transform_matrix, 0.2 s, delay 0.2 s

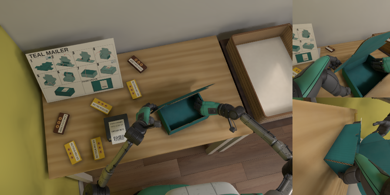R 597 -147 834, 69 10 -72, -20 98 -6, 4, tips 14 44 123, 21 61 123, 3 63 124, -13 65 121, -28 64 110. L 501 102 956, 11 -56 -82, -98 -19 -1, 71, tips 15 -3 125, 21 -89 125, 4 -88 125, -12 -91 121, -27 -89 109. Base. Camera 134 163 2121, 37 -1 -93, -3 -100 0
right matrix: -0.695 -0.204 0.689 0.597 -0.191 0.977 0.097 -0.147 -0.693 -0.064 -0.718 0.834; gripper: 0.004; thumb: 0.014 0.044 0.123; index: 0.021 0.061 0.123; middle: 0.003 0.063 0.124; ring: -0.013 0.065 0.121; little: -0.028 0.064 0.110
left matrix: 0.151 -0.982 0.112 0.501 -0.805 -0.188 -0.563 0.102 0.574 -0.005 -0.819 0.956; gripper: 0.071; thumb: 0.015 -0.003 0.125; index: 0.021 -0.089 0.125; middle: 0.004 -0.088 0.125; ring: -0.012 -0.091 0.121; little: -0.027 -0.089 0.109
base: 0.000 0.000 0.000

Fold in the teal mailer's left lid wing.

right matrix: -0.702 -0.185 0.688 0.598 -0.185 0.980 0.075 -0.148 -0.688 -0.074 -0.722 0.823; gripper: 0.000; thumb: 0.021 0.080 0.100; index: 0.020 0.047 0.118; middle: 0.005 0.054 0.120; ring: -0.012 0.059 0.120; little: -0.027 0.063 0.109
left matrix: 0.152 -0.982 0.107 0.476 -0.805 -0.186 -0.563 0.099 0.573 -0.001 -0.820 0.947; gripper: 0.070; index: 0.021 -0.088 0.125; middle: 0.003 -0.088 0.125; ring: -0.012 -0.090 0.121; little: -0.028 -0.092 0.108
